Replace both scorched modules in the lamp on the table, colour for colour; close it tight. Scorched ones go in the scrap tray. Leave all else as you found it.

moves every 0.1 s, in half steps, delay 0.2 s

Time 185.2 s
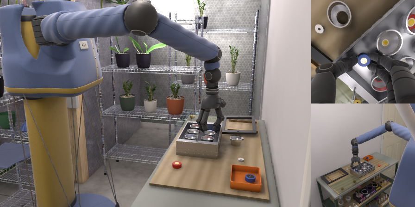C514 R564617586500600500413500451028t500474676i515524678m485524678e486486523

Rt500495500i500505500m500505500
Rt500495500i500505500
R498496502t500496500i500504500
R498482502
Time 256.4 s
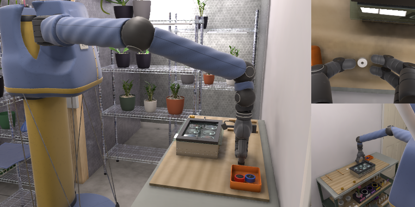C514 R585629528500600500527500596033t500471659i515527660m485527660e484500519

Rt500504500i500495500m500495500
hold
Rt500504500i500495500m500495500
Rt500503500i500495500m500495500
Rt500503500i500495500m500495500
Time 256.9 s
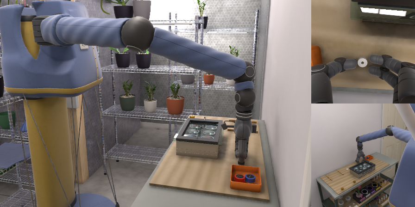C514 R585629528500600500527500596024t500476659i515522660m485522660e484500519

Rt500503500i500495500m500495500
Rt500504500i500495500m500495500
Rt500504500i500495500m500495500
Rt500504500i500495500m500495500
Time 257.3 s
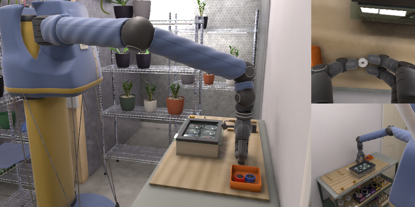C514 R585629528500600500527500596015t500479659i515516660m485516660e484500519

Rt500500499i500499500m500499500
Rt500501498m500499498
Rt500503498i500497498m500497498
Rt500504498i500497498m500497498
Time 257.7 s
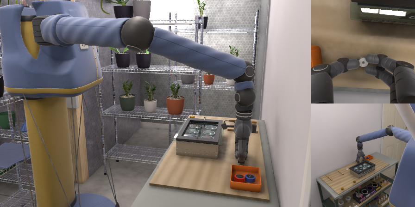C514 R585629528500600500527500596011t500480658i515514660m485514660e484500519

hold
R497488503t500505498i500496497m500496498
R497474503i500496498
R498450500
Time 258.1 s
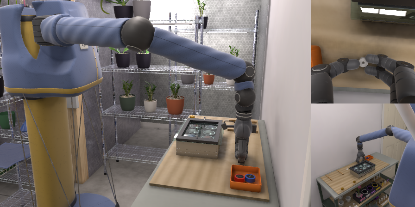C514 R585628528500600500527500596011t500481658i515514660m485514660e483500519

R498428502
R493412506
R485402505
R461418511e476456477
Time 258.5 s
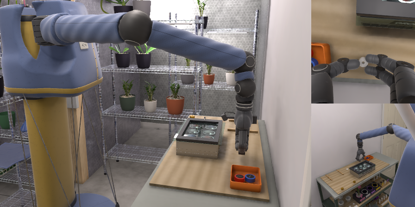C514 R585614528501600500527500596011t500481658i515514660m485514660e481492516

R431450522e460468460
R409476525e448470450
R401492526e446470453
R402500528500500502500e447484455
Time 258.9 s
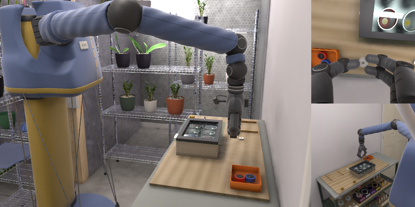C514 R572602531501600500527500596011t500481658i515514660m485514660e470482505

R406504529e450498458
R417504525
R438502518
R462500513
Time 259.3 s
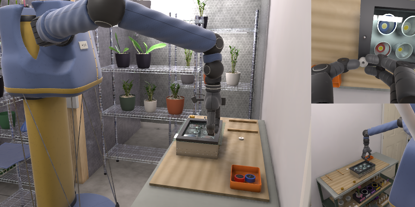C514 R552603537501600500527500596011t500481658i515514660m485514660e458479496

R483500506
hold
Ri500495497
hold
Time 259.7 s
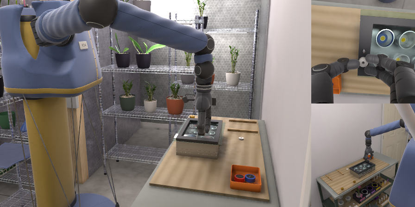C514 R547603538500600500527500596011t500481658i515514660m485514660e455479493

R493496506
R481496508
R476498510
R476498510
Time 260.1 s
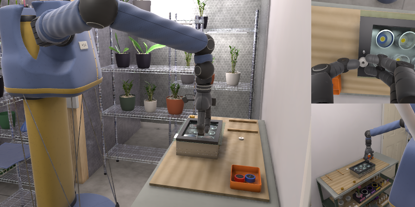C514 R546603538500600500527500596011t500481658i515514660m485514660e454479493

R481500508
R489504505
R495506503
R498508502
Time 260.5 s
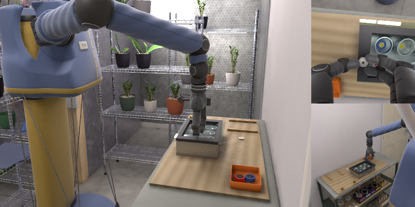C514 R542604540500600500527500596011t500481658i515514660m485514660e452480491

hold
R498500502
hold
hold
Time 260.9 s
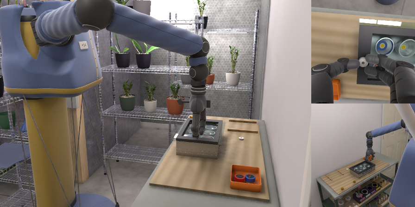C514 R542606540500600500527500596011t500481658i515514660m485514660e452481491

hold
R498502502
R498508502
R498510502t500504499
R498508502
hold
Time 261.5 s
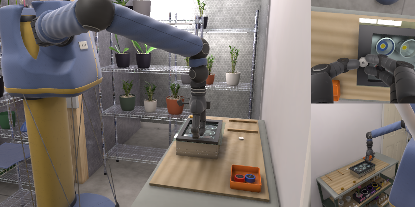C514 R542608540500600500527500596011t500481658i515514660m485514660e453482491

hold
Rt500503499i500496498m500497499
Rt500501500i500499500m500499500
Rt500499500i500501500m500501500
